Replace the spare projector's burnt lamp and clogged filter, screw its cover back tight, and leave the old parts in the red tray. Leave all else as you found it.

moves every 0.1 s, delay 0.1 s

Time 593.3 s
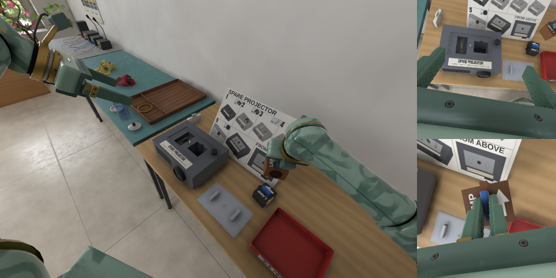C546 R560615336511588545597500476009e600585261 L446557347560565547562500422110e378569281

B497479512
B497484509
B498489506
B499494503
hold
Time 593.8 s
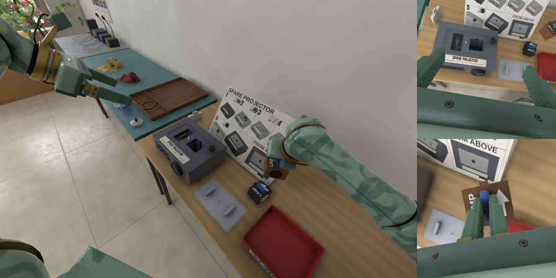C546 R560615336511588545597500476009e601585261 L446557347560565547562500422110e379569279

hold
hold
hold
R500500497
R499507488500502500500
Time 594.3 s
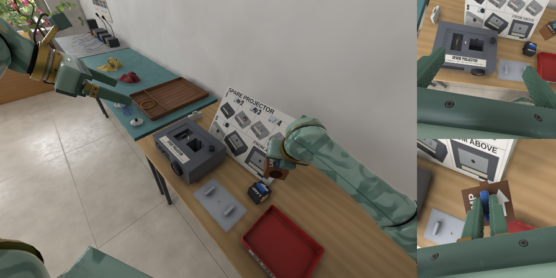C546 R560615336511589545597500476009e601585261 L446558347560565547562500422110e380569279

R497514476500504500500
R496521465500505500500
R496526458500506500500
R496528455500506500500
R495528454499507499500
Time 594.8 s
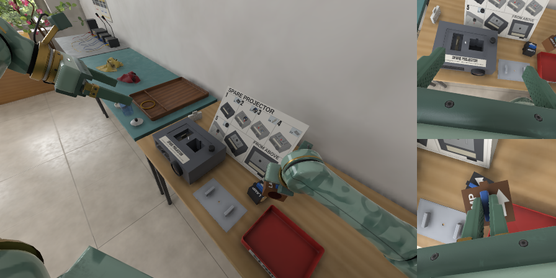C546 R558625319514588545595501468009e604592252 L446558347560565547562499421110e380569279

R494528455499507499500
R494527457500506500500e499519470
R496523464500505500500
R498516473499504500500
R499508486
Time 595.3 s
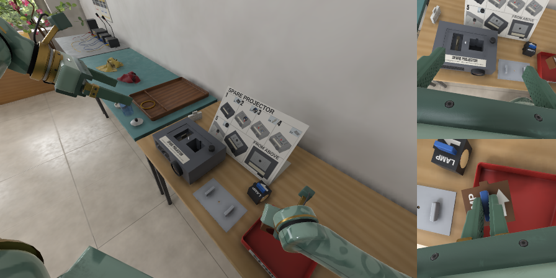C546 R556639297519588543591501458009e605601237 L446558347560565547562499421110e380569279

R499502495
R499500499500500500500
hold
R501501500
R503510499
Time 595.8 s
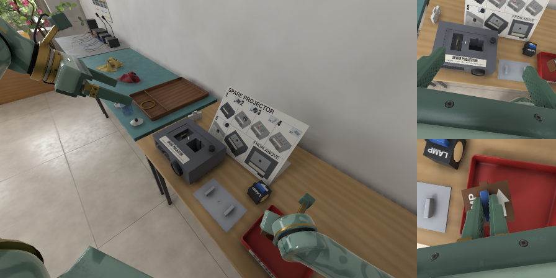C546 R556641295520589542590500457009e605602234 L446558347560565547562499422110e380569279

R505519498
R504525498
R502526499
R500522499
R500516499500500500525
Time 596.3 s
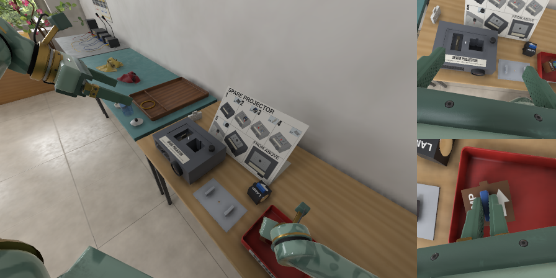C546 R557653295520589542590500456009e606603232 L446558347560565547562499422110e380569279

R500508499
R500502499
hold
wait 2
R500487500
R500474501500499500505
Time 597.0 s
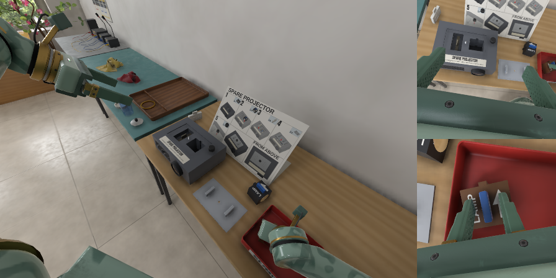C546 R557656294520589542590500456034e606603231 L446558347560565547562500422110e380569279

R499474509501493499500
R498480518501487499505
R497485523500484500500
R497490525500483500500
R498493525501483500500
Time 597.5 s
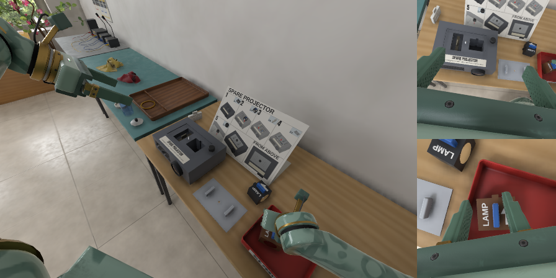C546 R556645301513588545596500472043e609598236 L446558347560565547562500422110e380569279

R498494525501482500500
R497496525501482500500
R497497525501482501500
R497497525501482501500
R498497526501482500500
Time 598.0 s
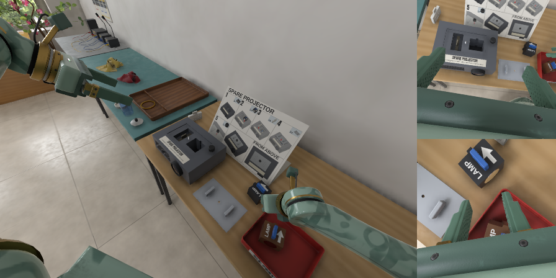C546 R554642315497588548600500506043e612591244 L446558347560565547562500422110e380569279

R498499525501483500500
R497500524501483501500
R497502524501482501500
R498504523501483500500
R498503518501487500500
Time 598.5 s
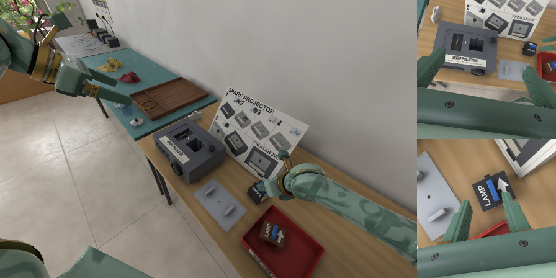C546 R553642329481587545592500539043e611585251 L446558347560565547562500422110e380569279

R498502513501490501500
R499501507
hold
R501500499500500500500
hold
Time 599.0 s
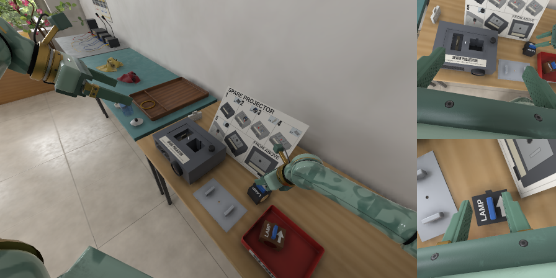C546 R552644336473586543585500552043e609584255 L446558347560565547562500422110e380569279

R500500500
R500502500500500500494
R501510498
R502518497500499499496
R502521497
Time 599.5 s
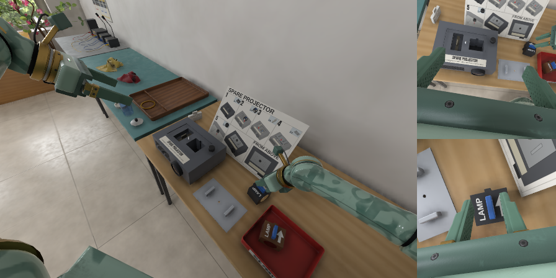C546 R552647335473587543585500553035e609584255 L446558347560565547562499422110e380569279

R501521498
R500518499
R500515499
R500509499
hold
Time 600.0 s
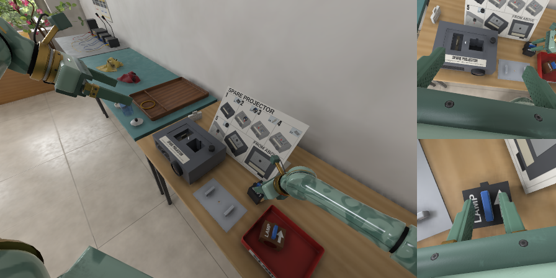C546 R553657334474587542585500553035e606589254 L446558347560565547562499422110e380569279

hold
R500499500500500500465
hold
hold
hold
hold
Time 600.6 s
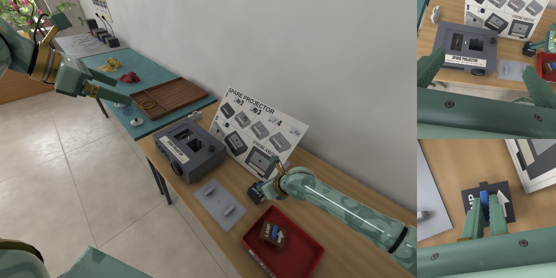C546 R553657335474587542585500553009e606589254 L446558347560565547562499422110e380569279

hold
R500485500
R498471502500502500500
R493461507500508501500
R487454512500513501500
R484451515500515500500
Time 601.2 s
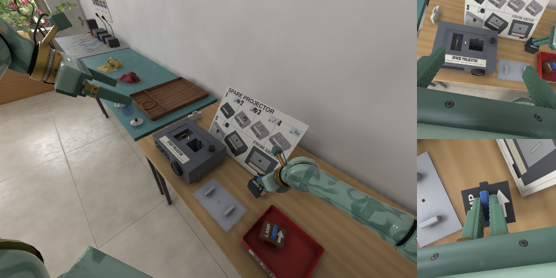C546 R551644337477587544589500546009e607585255 L446558347560565547562500422110e380569279

R485450516500516500500
R485451515500516500500
R485453514500515500500
R487461511501512500500
R491472508501508500500
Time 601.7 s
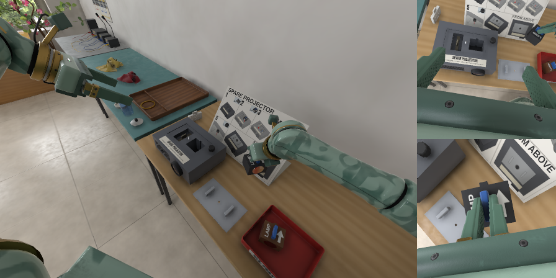C546 R543619345491587549598500519009e601575267 L446558347560565547562500422110e380569279

R495484504500505501500
R499494501
hold
hold
hold
B500502499
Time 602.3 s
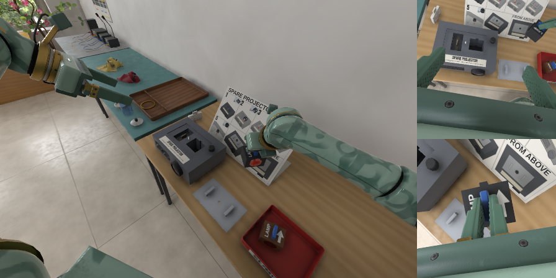C546 R541614347493587549599500513009e598572271 L446558347560565547562499422110e380569279

B501507496
B503513493
B504518490
B504523487
B505528484
